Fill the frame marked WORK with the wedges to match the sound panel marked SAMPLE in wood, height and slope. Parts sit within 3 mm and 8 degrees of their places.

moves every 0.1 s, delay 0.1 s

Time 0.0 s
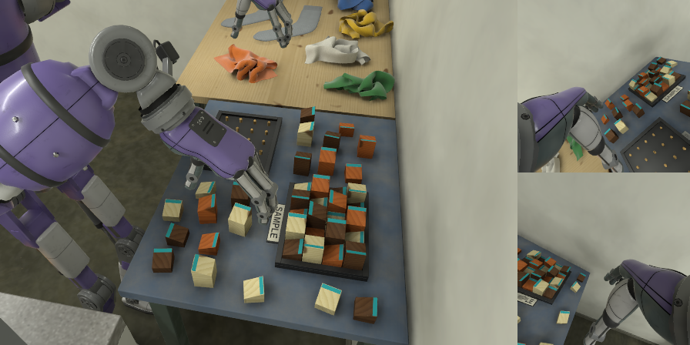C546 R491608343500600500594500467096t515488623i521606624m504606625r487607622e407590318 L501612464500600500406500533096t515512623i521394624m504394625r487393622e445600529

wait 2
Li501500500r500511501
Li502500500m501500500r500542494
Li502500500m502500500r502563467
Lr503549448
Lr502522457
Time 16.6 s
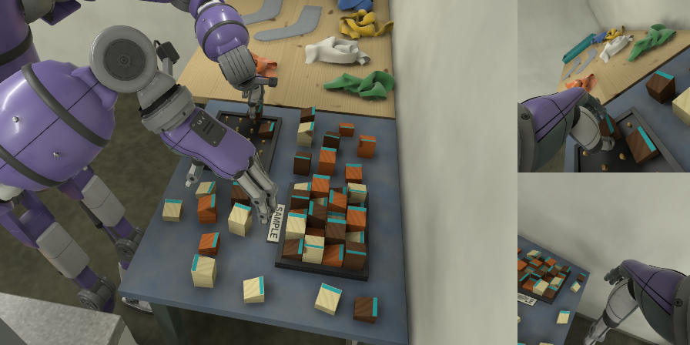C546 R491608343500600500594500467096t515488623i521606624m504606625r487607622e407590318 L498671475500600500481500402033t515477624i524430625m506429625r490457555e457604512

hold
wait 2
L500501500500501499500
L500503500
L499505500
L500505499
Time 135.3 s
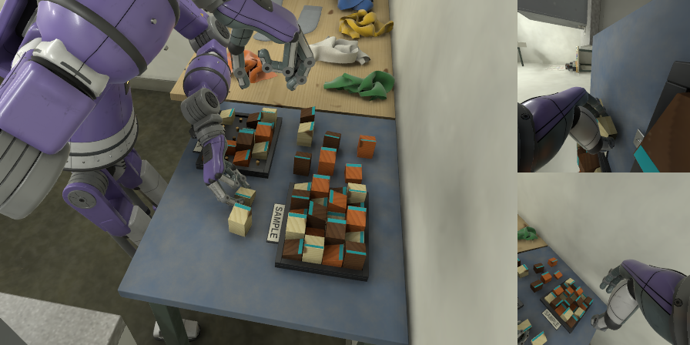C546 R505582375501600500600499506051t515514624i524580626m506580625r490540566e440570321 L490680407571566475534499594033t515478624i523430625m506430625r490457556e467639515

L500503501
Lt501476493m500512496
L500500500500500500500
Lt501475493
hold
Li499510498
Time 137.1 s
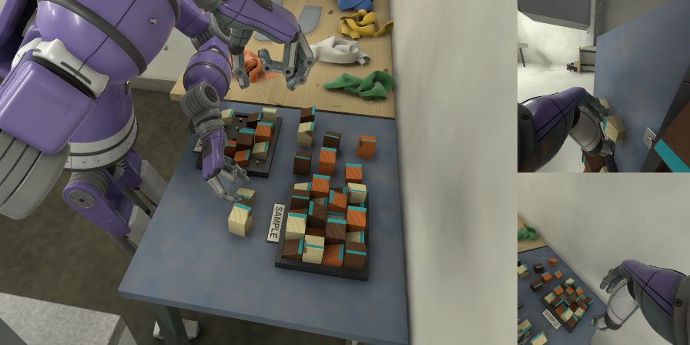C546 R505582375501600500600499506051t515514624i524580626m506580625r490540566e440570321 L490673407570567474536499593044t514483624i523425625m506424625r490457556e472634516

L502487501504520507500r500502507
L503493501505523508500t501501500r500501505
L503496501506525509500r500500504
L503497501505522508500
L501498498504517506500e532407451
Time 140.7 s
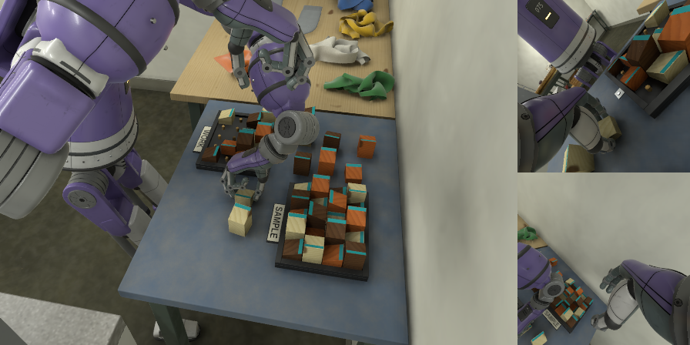C546 R505582375501600500600499506051t515514624i524580626m506580625r490540566e440570321 L493679407493597477596500471034t515478625i523429625m506429626r490460565e491595463

L500495503500497500500t503465487i499516495m499516493r500500497e505497510
L499488508500493500500t503467488i499517495m499517494r500500497e511494524
L498474520500485500500t502469489m499516494r500500497e519486550
L497460531500477500500t502472491i498515496m500515495r500500497e521482573
L496456542499467500500t502474492i498514497m500514496r500500497e515478591
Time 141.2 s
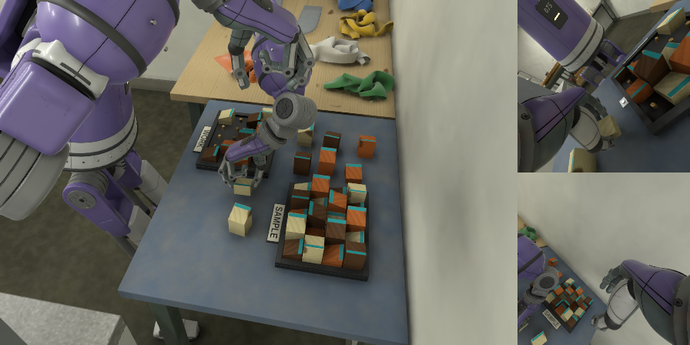C546 R505582375501600500600499506051t515514624i524580626m506580625r490540566e440570321 L492669414499597477600499491032t515477624i524429625m506429625r490460560e498590482

L494461549499461500500t502476493i498513497m500513496r500499497e503473594
L493474552500458501500t502478494i499512498m499512496e492471588
L492489552500458502500t501480495i499511498m499511497r500499498e483474578
L492498552500458501500t501481495i499510498m499510497r500499499
L493498551499458500500t501482496r500499499
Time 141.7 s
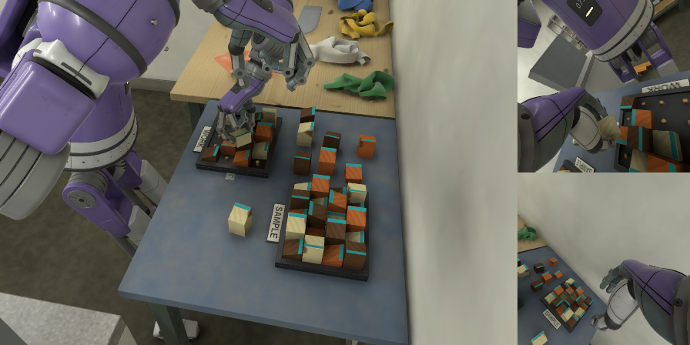C546 R505582375501600500600499506051t515514624i524580626m506580625r490540566e440570321 L489658441516597482579498562033t515477624i524429626m506429626r490458557e492575526

L494499541499466501500i499509498m500509497r500499499e474477543
L495500531499474501500e479482529
L497501525500479501500t501481495e486476513
L498500523501480501500e490470504
L497500521501482501500e487486512
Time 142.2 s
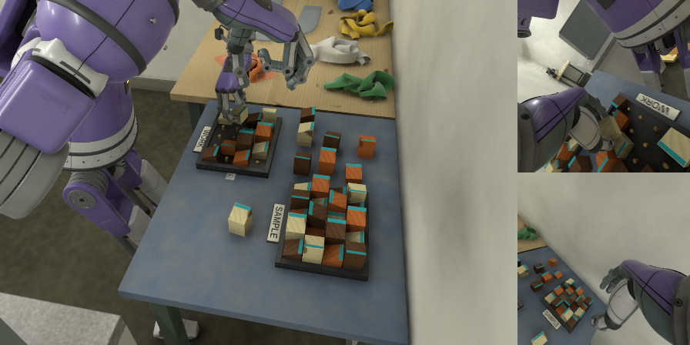C546 R505582375501600500600499506051t515514624i524580626m506580625r490540566e440570321 L487658459523597490539500592033t515477624i523429625m506429625r490457556e482561539

L496500517500485501500t501480495i499510498m500510497e479515531
L498501516500487500500t502479494e473532539
L499510513501490500500e478536530
L500517507500494500500e487533516
L501526502500498500500e493536509
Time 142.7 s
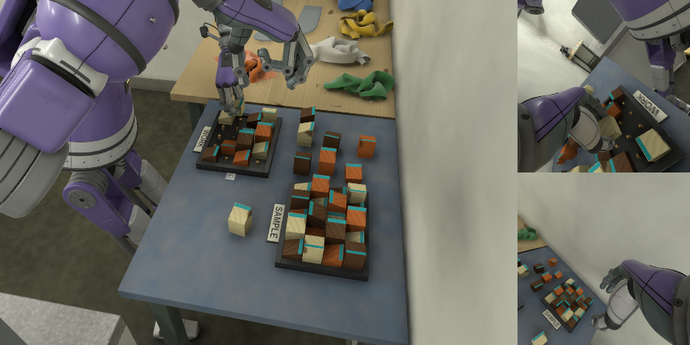C546 R505582375501600500600499506051t515514624i524580626m506580625r490540566e440570321 L485661466523597495520500598033t516477624i523429626m507429626r490457556e471574553

L501531500e495538505
L500526501e495531503
L500516501
L500506500
hold
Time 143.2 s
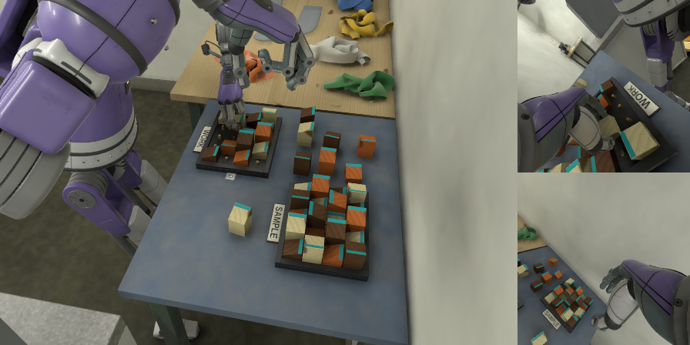C546 R505582375501600500600499506051t515514624i524580626m506580625r490540566e440570321 L486672466523597495520500598033t516477624i523429626m507429626r490457556e470587554

L500500500
hold
hold
L500501500500499500500
L500502500e496507502
L500504500e496508502
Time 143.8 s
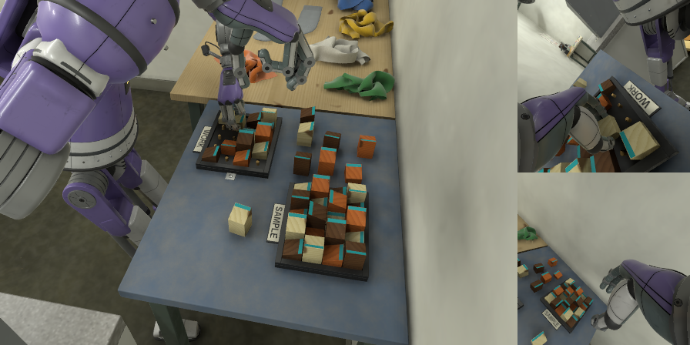C546 R505582375501600500600499506051t515514624i524580626m506580625r490540566e440570321 L486673466524597495519500598033t516477624i523429626m507429626r490457556e469588555

L500505500e497507501
L500506500e498507500
L500506500e498507500
L500506500e498507500
L500505500e498506500
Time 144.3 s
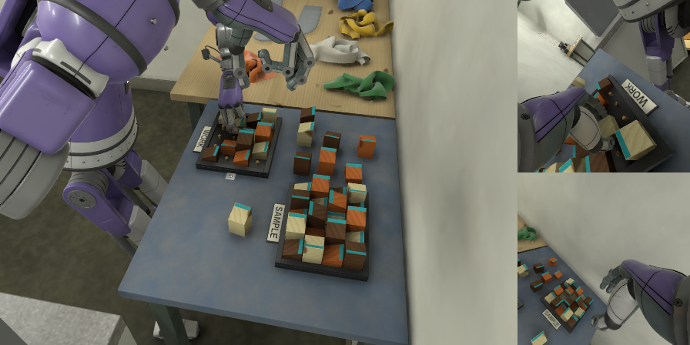C546 R505582375501600500600499506051t515514624i524580626m506580625r490540566e440570321 L486675466524597496519500598033t516477624i523429626m507429626r490457556e468592555

L500505500e499505500
hold
hold
Lt501482496i499509498m499509497
L500500500t501493499i500504499m500504499e497503502
Lt500501500i500499500m500499500
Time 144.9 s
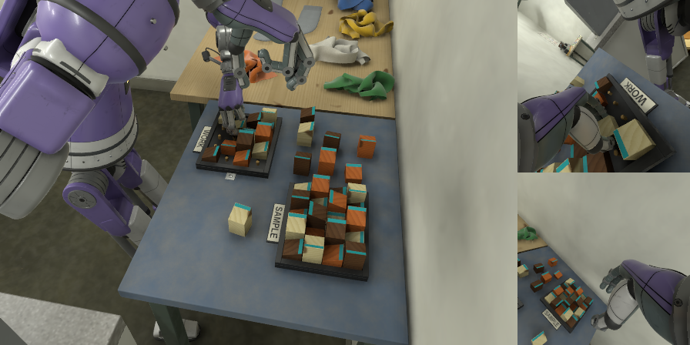C546 R505582375501600500600499506051t515514624i524580626m506580625r490540566e440570321 L486676466524597495519500598033t516478624i523429626m506429625r490457556e467593555

L500499501t500501500
L500497501t500501500i500498500m500498500
L500493500t500501500i500498500m500498500e496500503
L500486500t500504500i500496500m500496500e496497504
L501480499t500502500i500498500m500498500r500501503e498491504
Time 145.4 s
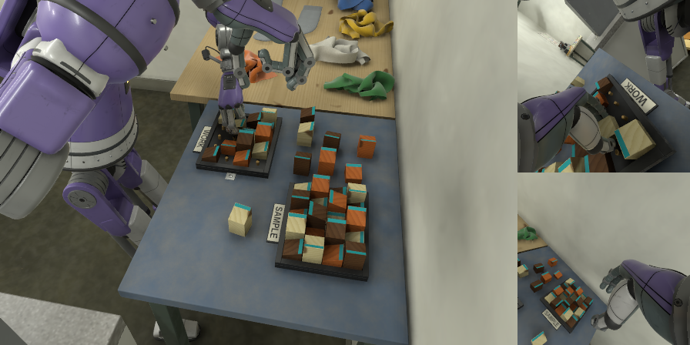C546 R505582375501600500600499506051t515514624i524580626m506580625r490540566e440570321 L486674467523597495519500598039t516480625i524426626m507426626r490457556e465593556

L504473497t500506500i500494500m500494500r500501505e502485502
L510468492500500502500i500496500r500502506
L522470481501501504500r500501506
L536475470502501506500r500501505
L547485460502502508500
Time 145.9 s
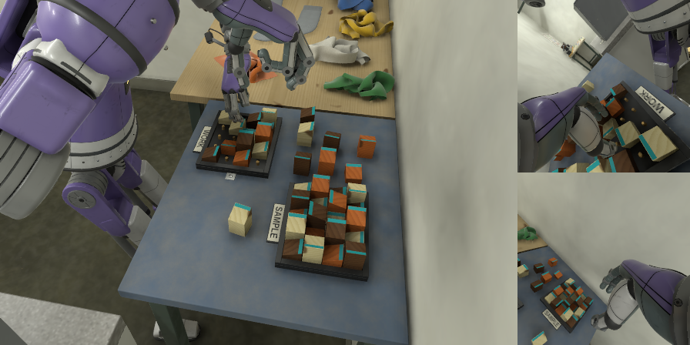C546 R505582375501600500600499506051t515514624i524580626m506580625r490540566e440570321 L492660461520598496520500598051t516486625i524421626m507420626r490460563e474584550

L554494454502502508500
L555499453502502508500t499500500r500500501
L553500454501501508500
L545500460501501507500
L535502470501501505500
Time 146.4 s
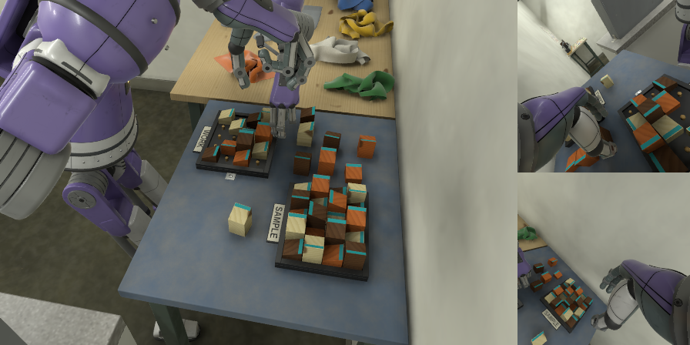C546 R505582375501600500600499506051t515514624i524580626m506580625r490540566e440570321 L520657438504600499523500597052t515487625i524421626m507420626r490460566e494589521

L522510481501500503500
L510518493
L503519499
L501514501500500499500
L500508501
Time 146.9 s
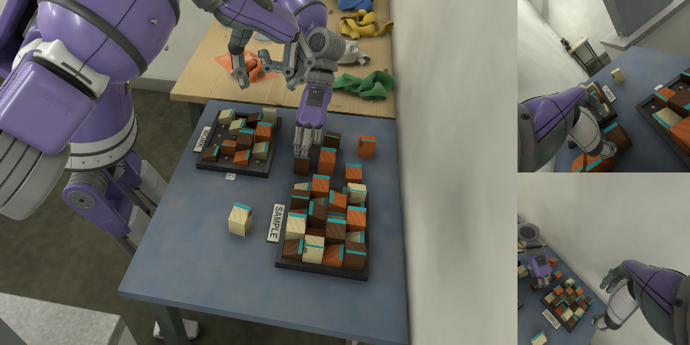C546 R505582375501600500600499506051t515514624i524580626m506580625r490540566e440570321 L527663431500600500524500597052t515487625i524421626m507420626r490460566e496595511

hold
hold
L500500500
L500501500
L501505500
L501510500500500501500t500497500i500502500m500503500
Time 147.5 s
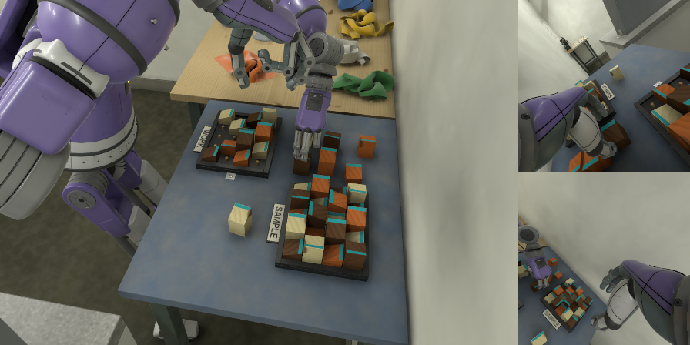C546 R505582375501600500600499506051t515514624i524580626m506580625r490540566e440570321 L528666431500600500524500597052t515487625i524421626m507420626r490460566e495596511

L500515500t501494499i500503499m499503499
L500518499t500498500i500502500
L500516500t500494500i500505500m500505500
L500510500t500496500m500507500
L500504500t500496500i500505500m500505500
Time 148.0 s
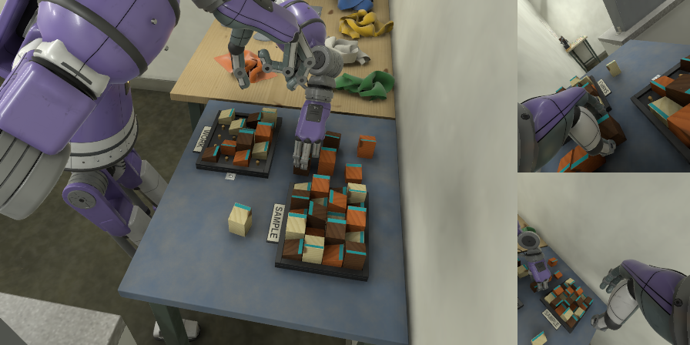C546 R505582375501600500600499506051t515514624i524580626m506580625r490540566e440570321 L528673431499600500524500597039t515480624i524426625m506426625r490460566e495601509

Lt500496500i500505500m500505500
Lt500501500i500502500m500501500
Lt501485497i499507499m500507498r500500499
Lt503470491i498513496m500513495r500500497
L498495501t504462486i498517495m499517493
L493486501500499500500t504466487r500500497
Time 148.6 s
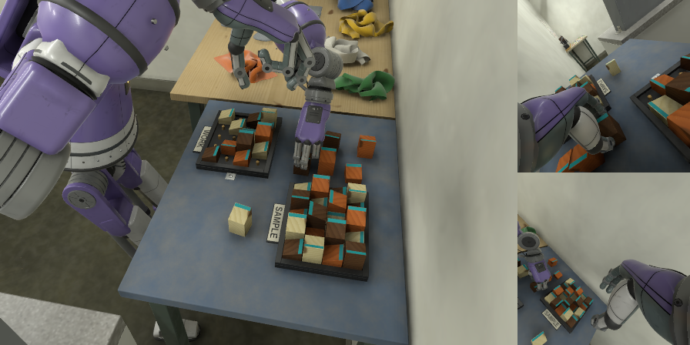C546 R505582375500600500600500506051t515514624i524580626m506580625r490540566e440570321 L527673431499600500524500597032t515477624i523429625m506429625r490460564e495600509

L479469502500498500500t503466488i499518495m499518494r500500497
L464456503500498500500t503468489i499517495m500517494r500500497
L451457504500497500500t502471490i499516496m500515495r500500497
L446467504500497500500t502474492i498513497m500513496r500499497e495462525
L455480503499497501500t502477493i498512497m499512496
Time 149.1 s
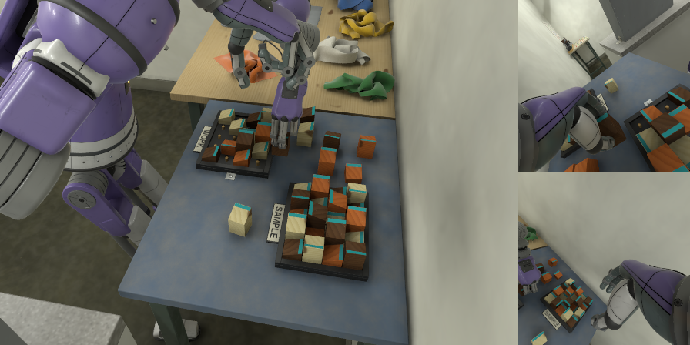C546 R505582375500600500600499506051t515514624i524580626m506580625r490540566e440570321 L508654433501600500519500598033t515477624i524429625m507429625r490459559e494584522

L471492502t502480495i498511498m499511497r500499498
L486501501t501481496i499510498m499510497r500499498
L496504501t501482496
L499513500t501482496i499509498m500509497r500499499
L500520500t501483496i499508498
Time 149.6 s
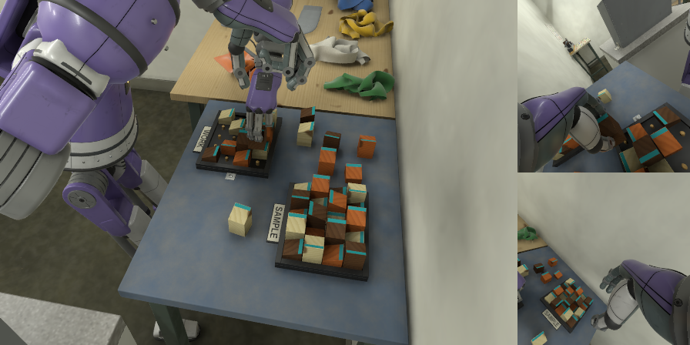C546 R505582375501600500600499506051t515514624i524580626m506580625r490540566e440570321 L500655433500600499518501598033t515478625i523430625m506430625r490458556e493582525

L500520500t501482496
L500514500
L500507500t501480495i499510498
L500502500
hold
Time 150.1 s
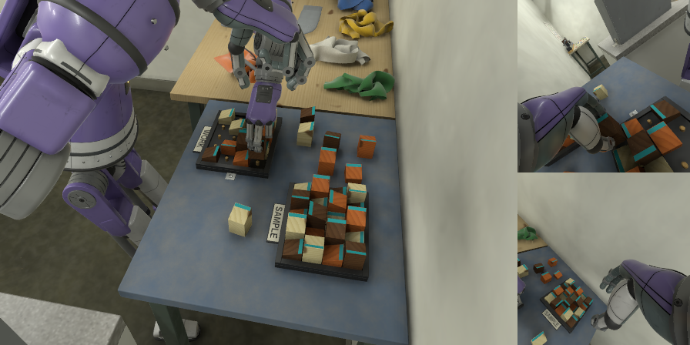C546 R505582375501600500600499506051t515514624i524580626m506580625r490540566e440570321 L500661433499600499518501598033t515478624i523430625m506430625r490457556e493585524

hold
L500500500501500500500
L500501500
L500503500
L500505500500501500500
L500506500
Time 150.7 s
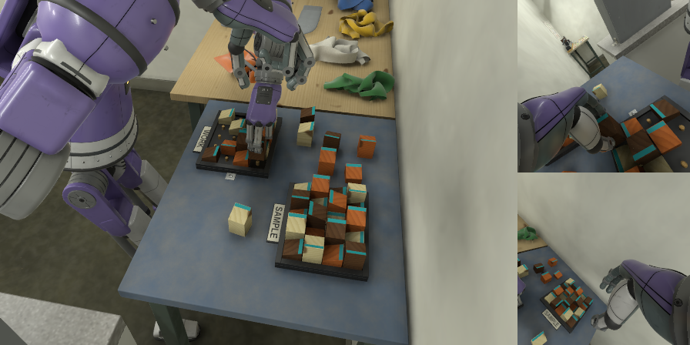C546 R505582375501600500600499506051t515514624i524580626m506580625r490540566e440570321 L500662433500600500518500598033t515478624i523430626m506430625r490457556e493586523

L500506499
L500506499
L500505500
L500505500
L500506500
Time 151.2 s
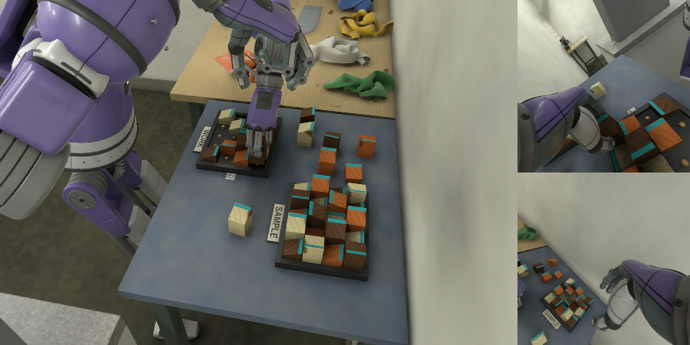C546 R505582375501600500600499506051t515514624i524580626m506580625r490540566e440570321 L500665433499600500519500598033t515478624i523430626m506430625r490457556e493588522

L500506500
L500506500
L500506500
L500506500
L500506500
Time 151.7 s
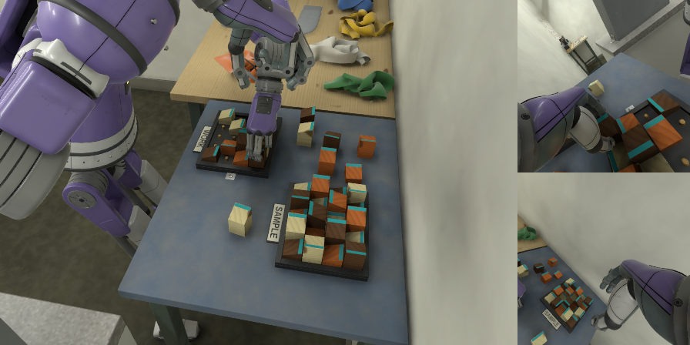C546 R505582375501600500600499506051t515514624i524580626m506580625r490540566e440570321 L500669433500600500519500598033t515478624i523430626m506430625r490457556e493590522

L500506500
L500504501
L500502501
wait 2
L500500500t501489498i500505499m500506499
L500499500t500499500i500501500m500501500
Lt500501500i500499500m500499500
L500499500t500501500i500498500m500498500
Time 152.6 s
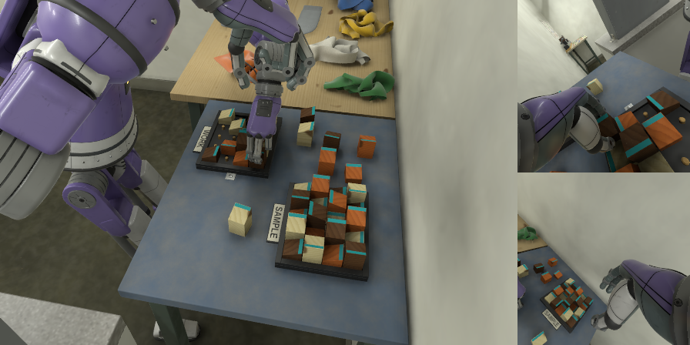C546 R505582375500600500600499506051t515514624i524580626m506580625r490540566e440570321 L500670433500600500519500598036t515480625i523429626m506429626r490457556e493591522

L500496500t500501500i500498500m500498500
L500492500t500502500i500497500m500497500
L500487500t500504500i500496500m500496500r500501503
L501483500t500501500i500499500m500499500r500502506
L509481499t500505500i500495500m500495500r500502506
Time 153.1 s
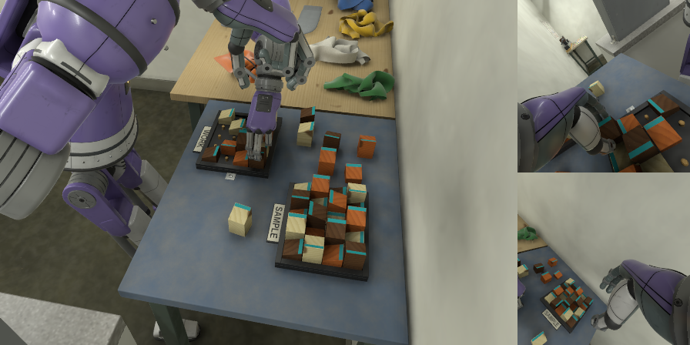C546 R505582375501600500600499506051t515514624i524580626m506580625r490540566e440570321 L500665433500600500519500598043t515483625i524424626m506424626r490459559e493588523

L519482499t500504500r500501506
L537488498
L554494497500501500500r500500503
L564499496
L568499496500501499500
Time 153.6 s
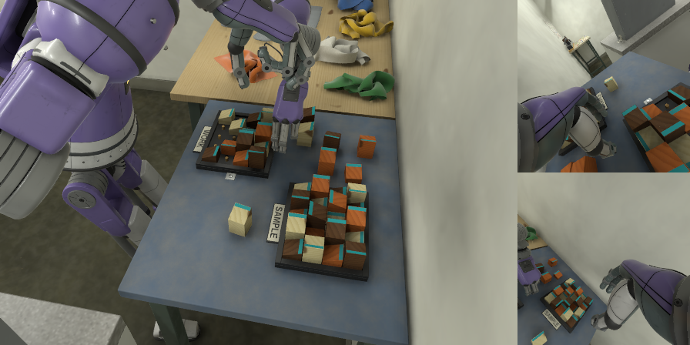C546 R505582375501600500600499506051t515514624i524580626m506580625r490540566e440570321 L522659432499600500520500598051t515487625i524420626m506420626r490460566e495590516

L560499497
L546501498
L528506499500500499500
L513511499
L504513500
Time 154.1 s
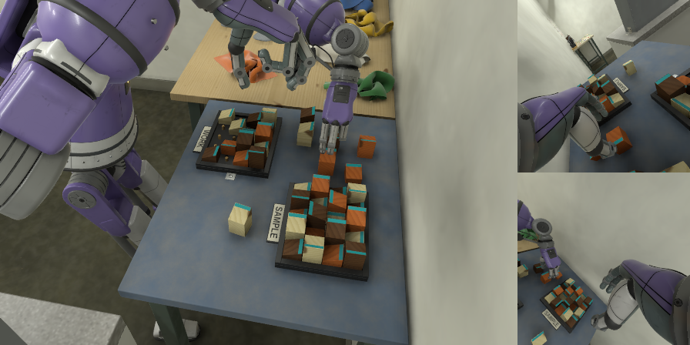C546 R505582375501600500600499506051t515514624i524580626m506580625r490540566e440570321 L542661432499600500521501598051t515487625i524420626m506420626r490460566e497596501

L502511500
L501507500
hold
hold
L499500500
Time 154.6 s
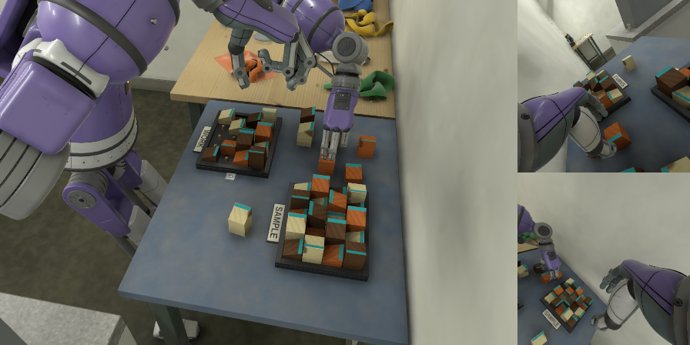C546 R505582375501600500600499506051t515514624i524580626m506580625r490540566e440570321 L543665432500600500520500598051t515487625i524420626m506420626r490460566e497598500

hold
hold
L500505500
L500510500t500497500i500503500m500503500
L500516500t500494499m500503499
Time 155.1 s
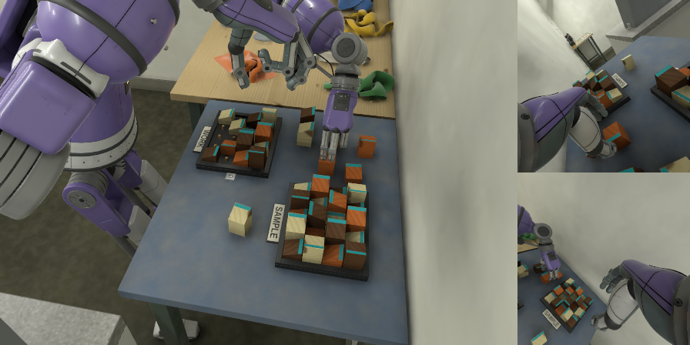C546 R505582375501600500600499506051t515514624i524580626m506580625r490540566e440570321 L542667432500600500520500598050t515486625i524421626m506421626r490460566e496599499

L501518500500499500500t500498500
L500516500t500494500i500506500m500505500
L500510500t500496500
L500504500t500496500i500506500m500505500
Lt500496500i500505500m500505500
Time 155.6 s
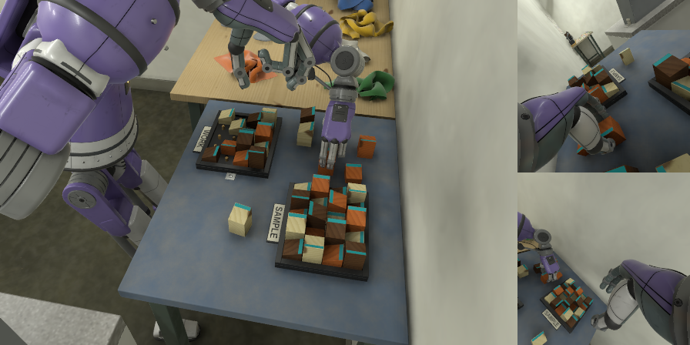C546 R505582375501600500600499506051t515514624i524580626m506580625r490540566e440570321 L543673432500600500520500598037t515479624i524428626m506427625r490460566e496602497

L500501500t500494499i500504499m500503499
Lt502478494i499510497m499509497r500500498
L500500500t504466488i498517495m499515494r500500497
L499495501r500500497
L496488503t503468489i498518495m500516494r500500497
L488473511t503469489r500500497
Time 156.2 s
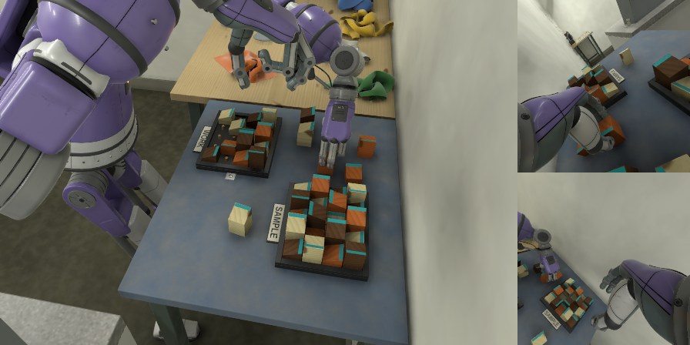C546 R505582375501600500600499506051t515514624i524580626m506580625r490540566e440570321 L542671432500600500520500598032t515477624i524429625m506429625r490460562e496601499

L477460520t502471491i498517496m500515495r500500497
L465456531t502474492i498515496m499513496r500500497
L454460538t502477493i499514496m499512496r500499497
L450474541t502479494i499512497m499511497
L448487543t502481495i499511497m500510497r500499498
